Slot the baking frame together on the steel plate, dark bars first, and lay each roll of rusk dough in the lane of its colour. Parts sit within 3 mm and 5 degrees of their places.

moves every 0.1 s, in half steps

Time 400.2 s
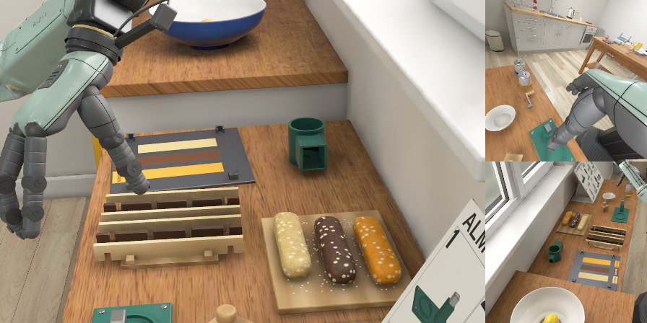C525 R452594428520595476423500436115t519487648i527625649m505626650r484626645e395581501

hold
hold
Ri501500500m501500500r500488501
Ri502500500m502500500r500451492
Ri503500500m502500500r502431465
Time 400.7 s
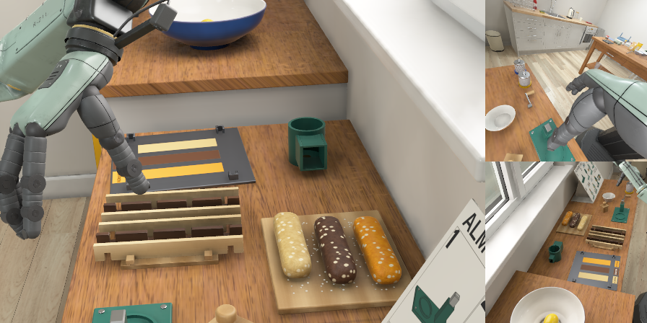C525 R452594428520595476423500436115t519487648i529625649m507626650r483589642e395581501

Rm502500500r503443438
Rr504475447
hold
Rr500500492
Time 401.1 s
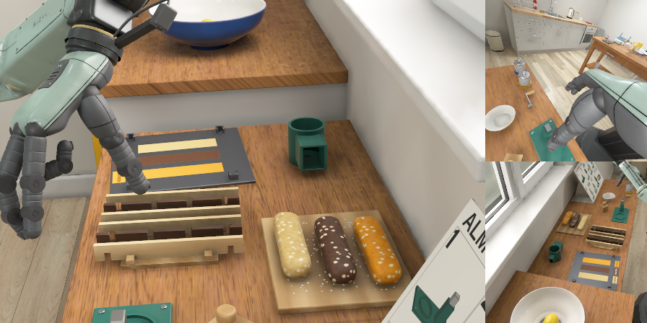C525 R452594428520595476423500436115t519487647i530625649m508626650r487548581e395581501

Ri500499500
R501502504500498500500t500504501i500494501m500496500
R500504512500496502500t500507501i500491501m500493500
R503510526500492502500t500509501i500489500m500490500
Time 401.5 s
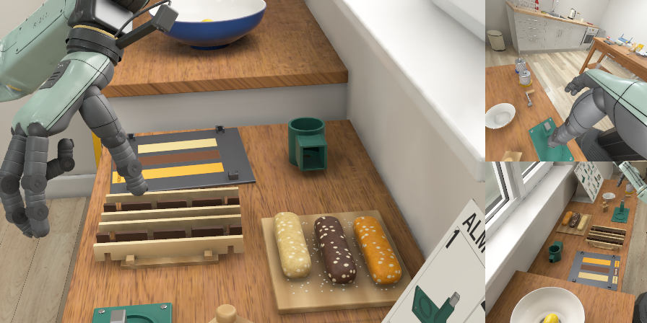C525 R452595430520595477425500434106t520493649i530616650m508620650r487548580e394582502

R506518540503486504500t500510500i500490500m500490500
R506522550503482504500t500510500i500490500m500490500
R507524556503478505500t500510500i500490500m500490500
R508526560503478505500t500510500i500490500m500489500
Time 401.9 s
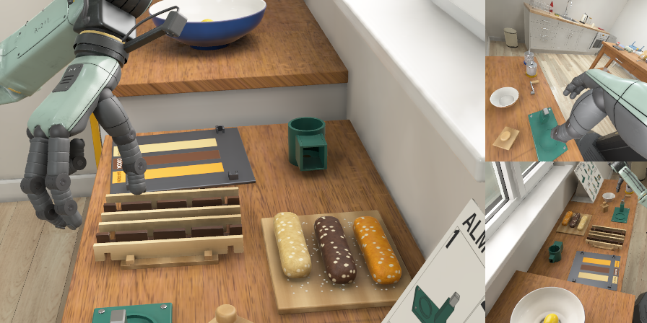C525 R454599440520596481434499425083t520504649i530604650m508608650r487548580e390585507

R508526560503478505500t500511500i500490500m500489500
R508526560503478505500t500511500i500490500m500489500
R508526560503478505500t500510500i500489500m500489500
R508528560503478505500t500510500i500489500m500489500
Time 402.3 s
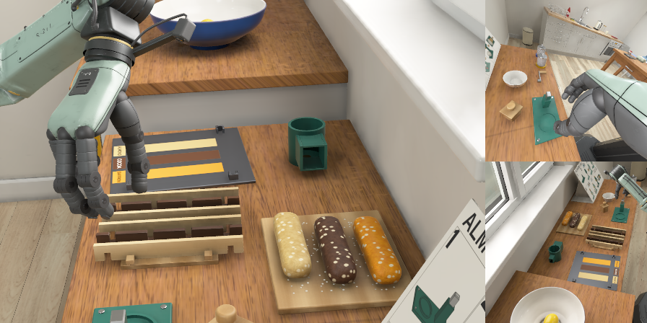C525 R456606455518597486449498414053t520519649i530589650m508592650r487548580e384588514

R508526560503478505500t500509500i500489500m500490500
R508524560501478506500t500509500i500489500m500490500
R508526560501478506500t500510500i500489500m500490500
R508526560501478506500t500510500i500494500m500489500
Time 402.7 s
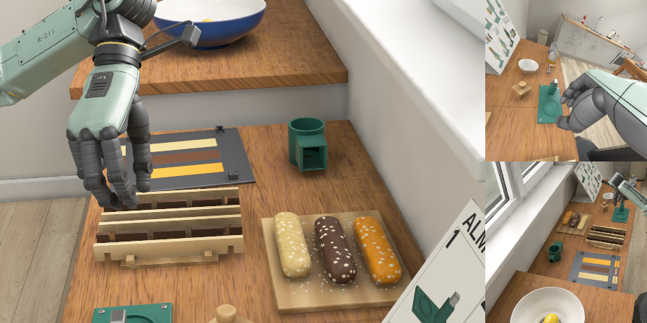C525 R458611467516598490462496407030t520529649i530577650m508580650r487548580e379591519

R508528560501478506500t500511500i500495500m500495500
R510526559501478506500t500504500m500495500
R508526560501478506500t500504500m500497500
R508526560501478506500t500502499i500498499m500498499
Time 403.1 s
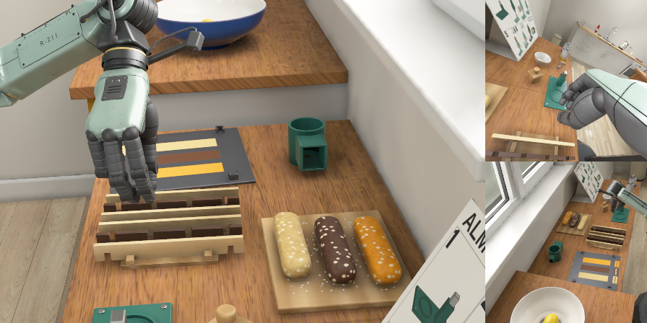C525 R460617482512599492481495402015t520538649i530572650m508572650r487548580e375592523

R508526560501478506500t500507498i500496499m500497499r500500498
R509528562501478506500t499500500i501500500m501500500r499500500
R510530559501478506500t500503500i500499500m500499500r500500499
R509532553499480504500t501506499i499498499m500497499r500501497
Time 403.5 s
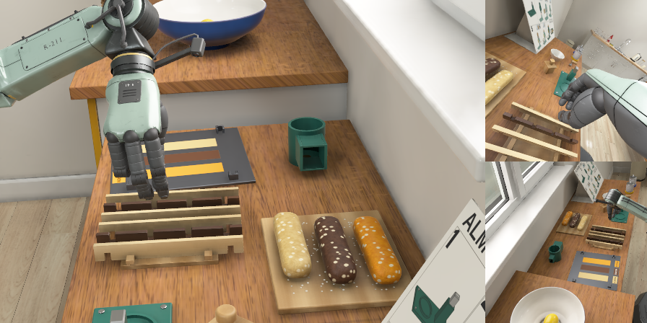C525 R462623493509599494496494400011t519541648i531570650m508571649r486548579e371593526

R507530543499484504500t500500501i500501500m500500501r500500501
R505530532500488502500m500501501
R502530518t499496501
R500528508502498500500t500499500
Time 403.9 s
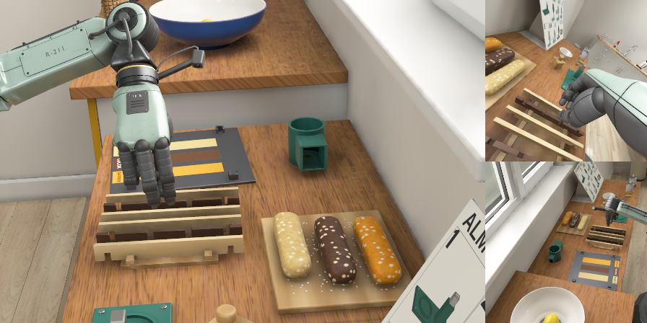C525 R463631501508600494505494400011t519541649i531571650m508571650r486548580e369593527

R500524502
R500520500
R500514500
R500510500
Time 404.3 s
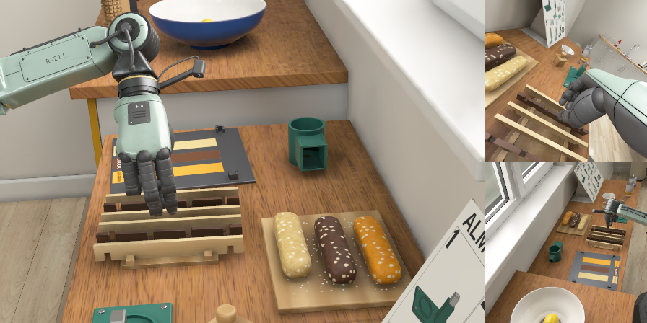C525 R463634501508600495505494400011t519541649i531571650m508571650r486548580e368593527

hold
hold
R500502500
hold
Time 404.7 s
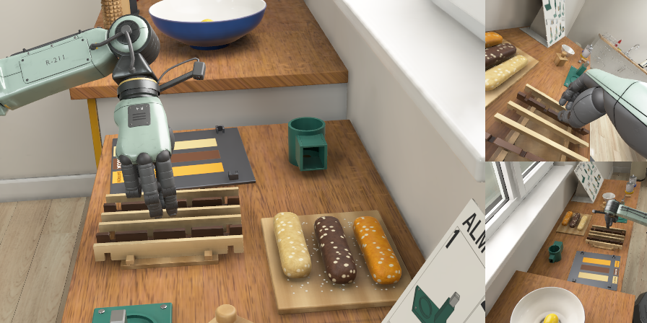C525 R463635501508600495505494400011t519541649i531571650m508571650r486548580e368594527

hold
hold
R502512498
R504526497498498502500
R504532499
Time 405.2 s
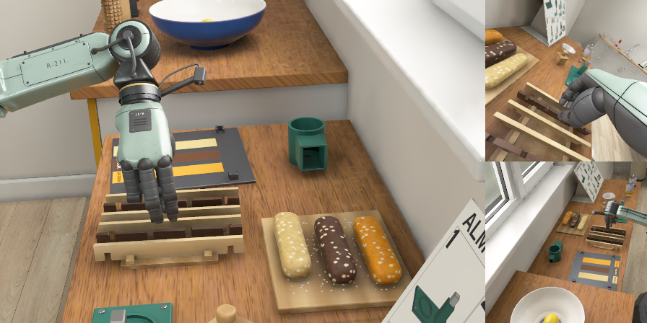C525 R463637501507600495505494400011t519541649i531571650m508571650r486548580e368594527

R502530500
R502526500
R500522500
R500518500
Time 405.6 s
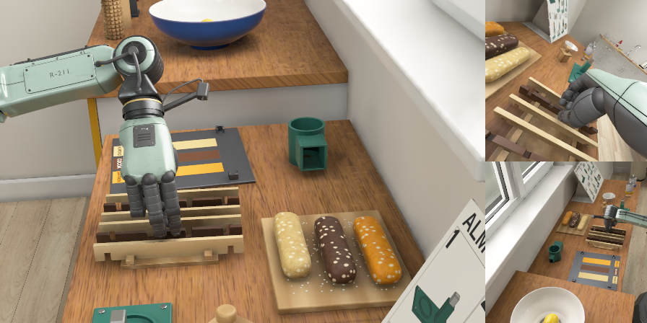C525 R464644501507600494506494400011t519541649i531571650m508571650r486548580e368594527

R500514500t500503500i500499500m500498500
R500510500t500506500i500496500m500494500
R500508500
R500510500t500500499i500495500m500501500
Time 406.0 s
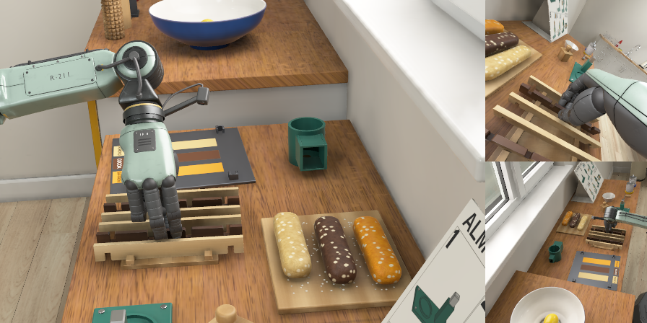C525 R464645500507600493506493400005t519544650i531568650m508567650r486548580e368593527

Rt500504499i500499500m500498499
Rt501509497i499498499m500496498r500500498
Rt501514496i499497498m500495498r500500496
Rt501514496i499495498m499494498
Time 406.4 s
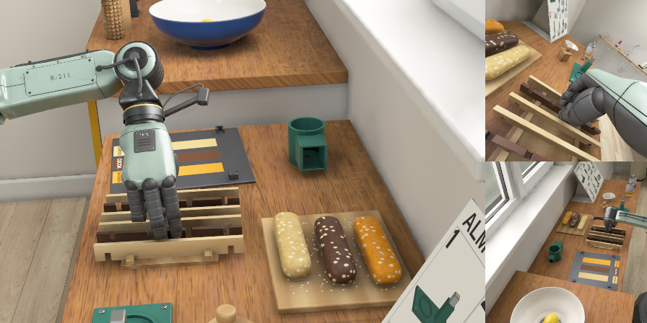C525 R464646500507600493505493400004t520544649i531568650m508567649r486548578e368593527

Rr500500496
R500508500r500500497
R498504500r500500497
R498498500r500501497
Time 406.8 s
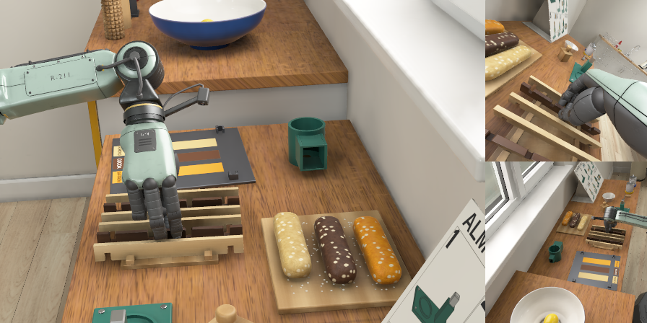C525 R464645500507600493506493400003t520545649i531568650m508567650r486548574e368594527

R498488500
R498476500t501512496r500501497
R500466500
R500462502r500501497
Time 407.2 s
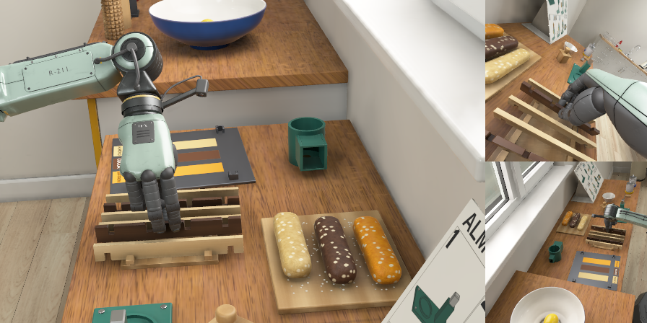C525 R464641501507600494506494400003t520545649i531568650m508567650r486550570e368594527

R502466508500496500500
R506472517500490500500
R507480533500480500500m500494497r500501499
R510486549500472500500
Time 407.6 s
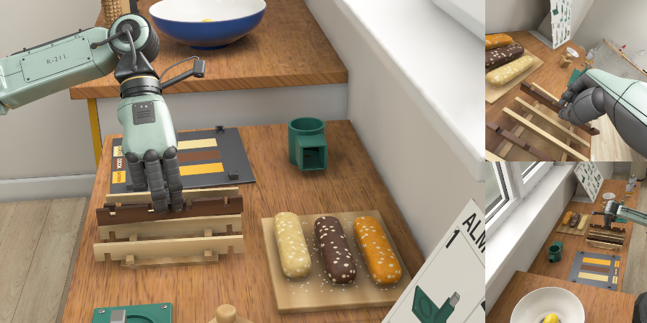C525 R465635503507600494511494401003t520545649i531568650m508567650r486551568e368594527

R512492557500468500500
R515492562500466500500
R515496564500464500500
R515498564502462500500
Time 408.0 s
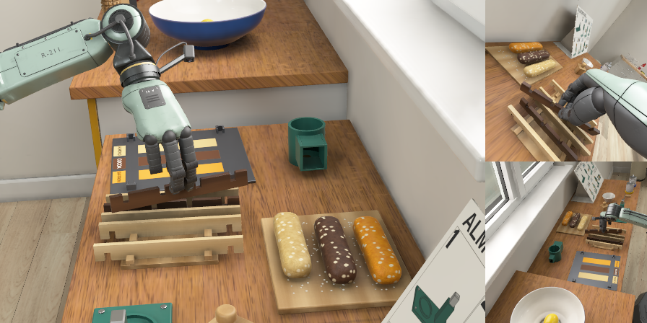C525 R468633518508600496539493408003t520545649i531568650m508567650r486551567e365594529

R513500563502462500500
R513500563500464500500
R513498565500464500500
R515498564502464500500
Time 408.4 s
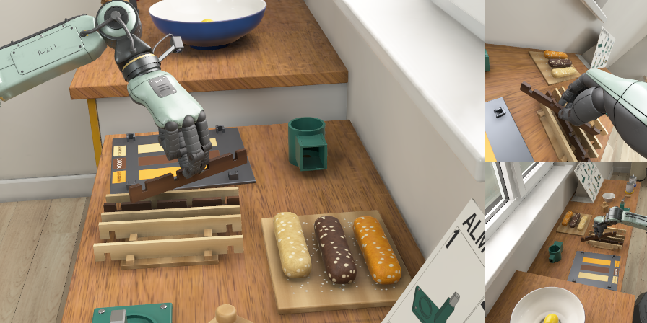C525 R471633532509600498563493423003t520545649i531568650m508567650r486551567e363594530

R515498564502464500500
R515498562502464500500
R513498565502464500500
R513498565502464500500
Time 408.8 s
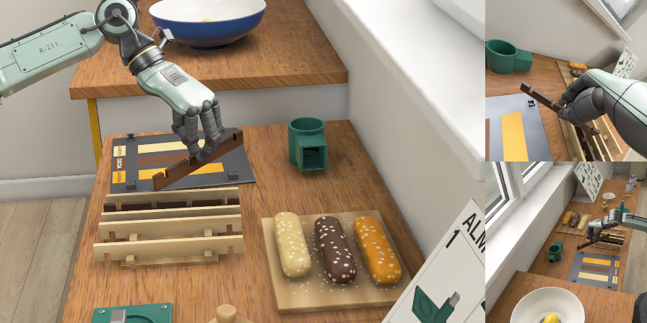C525 R475633546508600501582494442003t520545649i531568650m508567650r486551567e363594531

R515498564502462500500
R515500562502464500500
R515500562502464500500
R515500562502464500500
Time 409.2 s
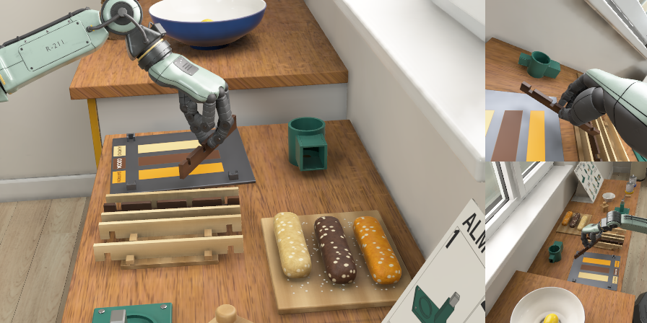C525 R478633561508600503594494467003t520545649i531568650m508567650r486551567e365594532

R515498562502464498500
R513498565500464500500
R513500565500464500500
R515502562502464500500
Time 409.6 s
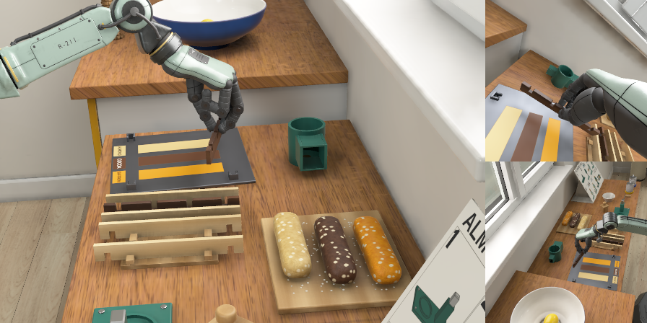C525 R481632575507600505600493495003t520545649i531568650m508567650r486551567e370593535

R513510551502470500500
R510512541502476500500
R506520527502484500500
R503524514502492500500
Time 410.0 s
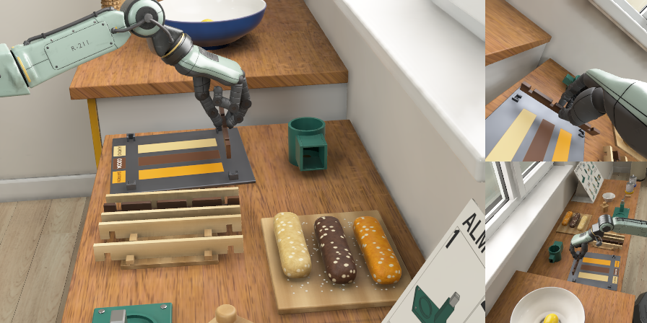C525 R484635585506600507599493513003t520545649i531568650m508567650r486551567e374592537

R501524504
R502522500
R500518500500500500500
R500510500
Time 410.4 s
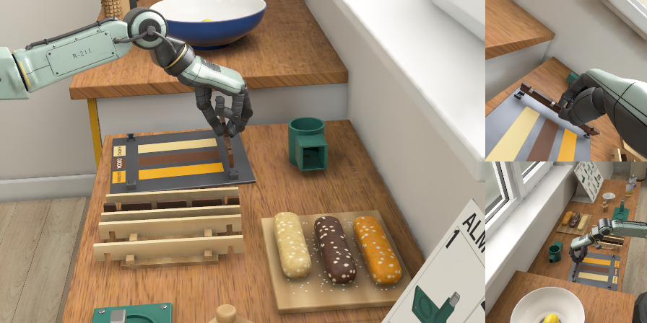C525 R484640585506600507599493515003t520545649i531568650m508567650r486551567e374592536

R500506500
R500504498
hold
R500500500
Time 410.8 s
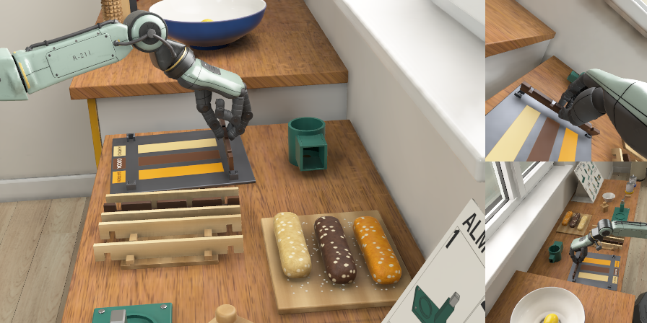C525 R484641585506600507599493515003t520545649i531568650m508567650r486551567e373592536

hold
hold
R500502500498496500500
R498506500498494498500
R500508500
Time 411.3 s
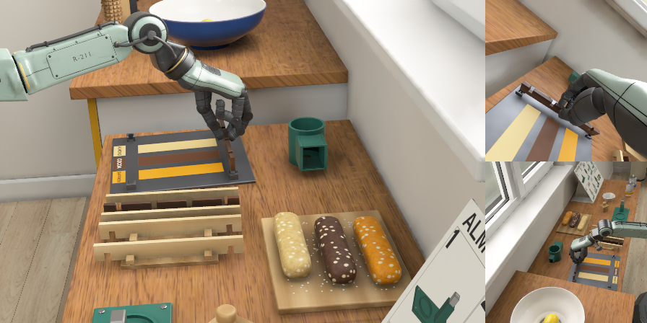C525 R484642585506600506598493517003t520545649i531568650m508567650r486551567e373592536

R500510500
R500508500
R500510500
R500510500
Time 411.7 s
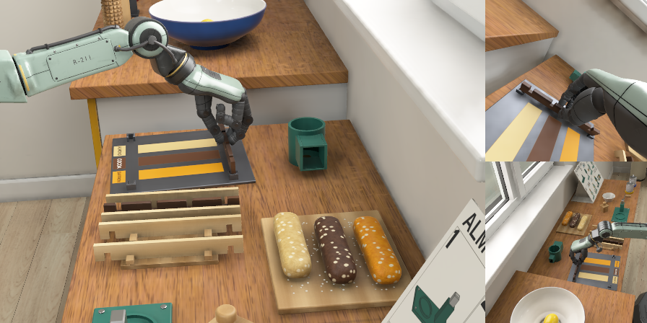C525 R484644585506600506598493517003t520545649i531568650m508567650r486551567e373592536

R500510500
R500510500i498494498
R500508500
R500506500
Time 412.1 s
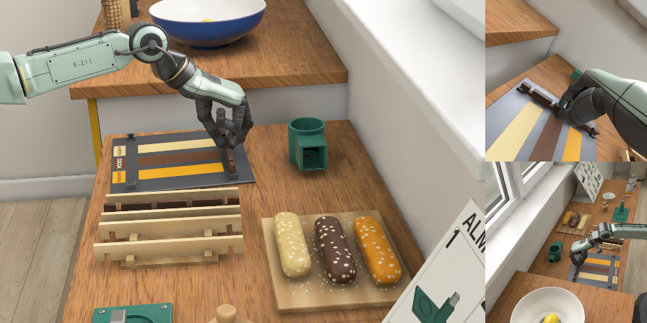C525 R484646585506600506598493517003t519545649i530568650m508567650r486551567e373592536

hold
hold
Rt500506498i500497499m500497499
R500500500t500499500i500499500m500499500
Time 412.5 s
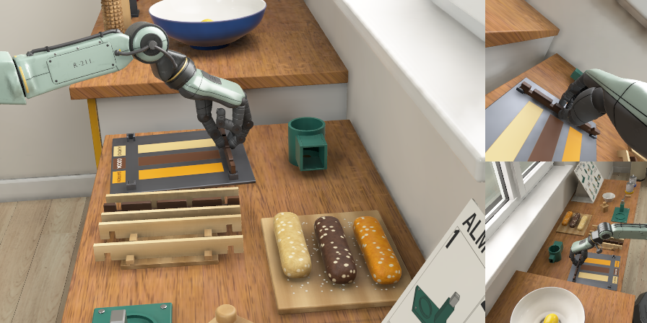C525 R484646585506600506598493517004t519544649i530568650m508567650r486551567e373592536

R498498500i500501500m500501500
R498496500
R500490500t500500499i500502500m500501500
R500482500t500499500m500501500
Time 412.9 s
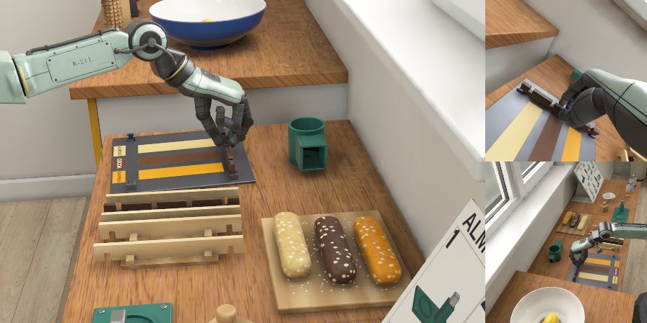C525 R484645585506600506598493517007t519543649i530570650m508569650r486551567e373592536

R500474500t500495500i500505500m500505500r500500501
R500468500t500498500i500502500m500502500r500498504
R499468494498504502500m500501500r500497507
R497472486498510500500i500498500r500498508
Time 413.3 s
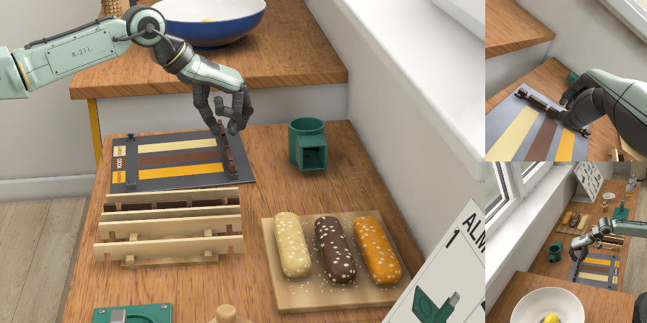C525 R484638584506600506599493515012t519540649i530572650m508571650r486549573e373592536

R493478477500518500500r500499507
R487484466500526500500
R485488458498534500500r500500503
R485492456498536500500
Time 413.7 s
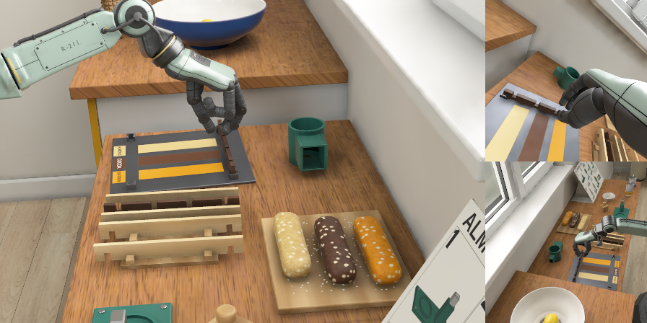C525 R481635576507600504600493494011t519541649i530571650m508571650r486548579e370593535

R485494456498536500500
R484498454498538500500
R484498454498538500500
R484498454498536500500
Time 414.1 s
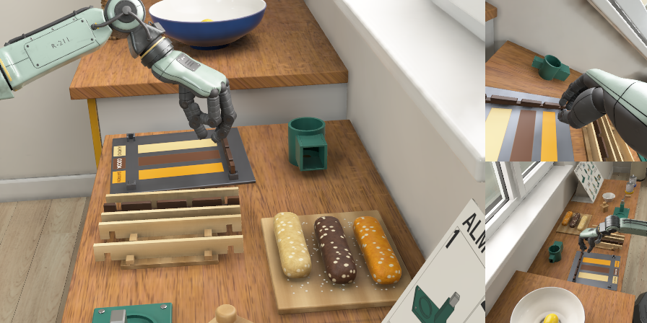C525 R478634568508600502595493469011t519541649i530571650m508571650r486548580e367593534

R484498454498536502500
R484498454498538502500
R486496454496538501500
R486496454496538501500
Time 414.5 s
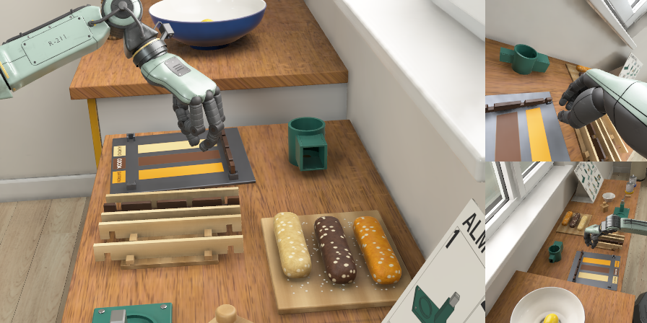C525 R474633556507600499580493441011t519541649i530571650m508571650r486548580e366594534

R484498454498538502500
R484498454498536502500
R484498454498536502500
R487496456498538502500
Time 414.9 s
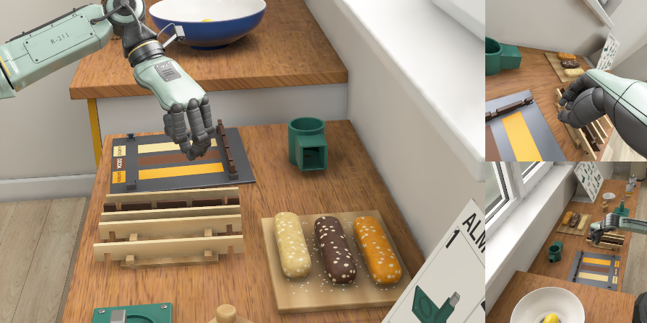C525 R470633546506600497561494421011t519541649i530571650m508571650r486548580e367593534

R487496456498538502500
R486498454498538502500
R484498452498536502500
R484498454498536502500
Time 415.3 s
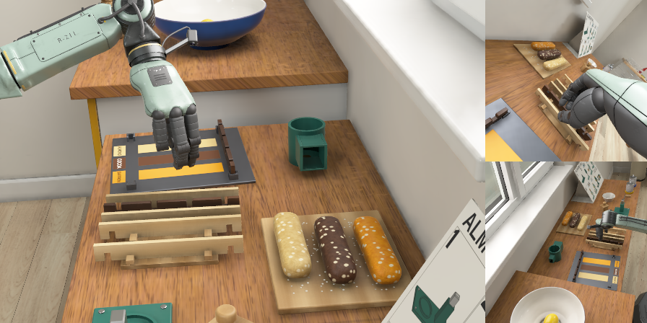C525 R466632536503600495536494407011t519541649i530571650m508571650r486548580e370593534

R486498454498538502500
R487500456498536500500
R488506462498530500500
R490512469498524502500
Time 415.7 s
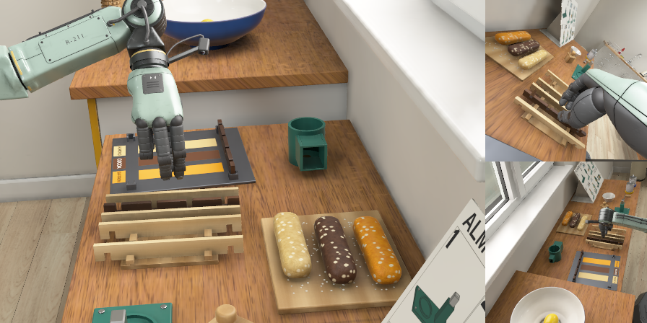C525 R463633527502600494512494401011t519541649i530571650m508571650r486548580e374592534

R494518481500516502500
R496524491500508500500
R499524496500504500500
R500522498
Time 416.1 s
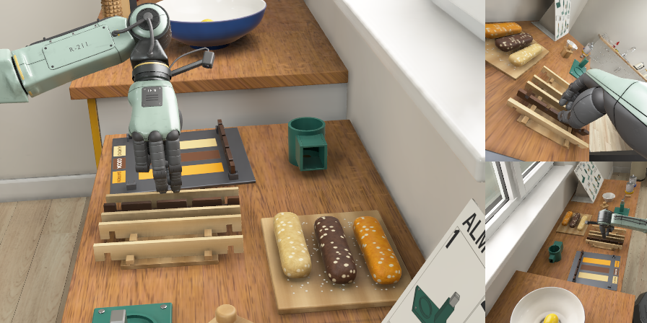C525 R463638525501600494505494400011t519541649i530571650m508571650r486548580e374592533

R500516500
R500512500
hold
R500502500
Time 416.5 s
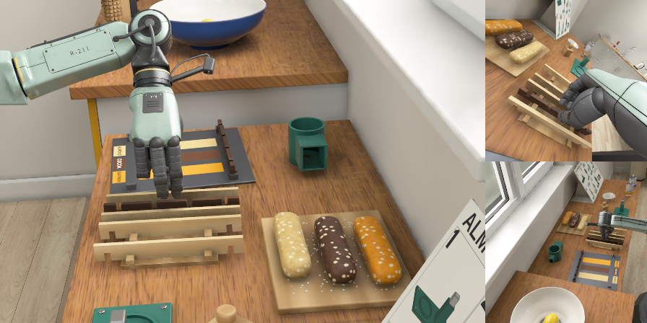C525 R463640524501600494506494400011t519541649i530571650m508571650r486548580e374592533

hold
hold
R500508500
R500516500498500500500
R500520500
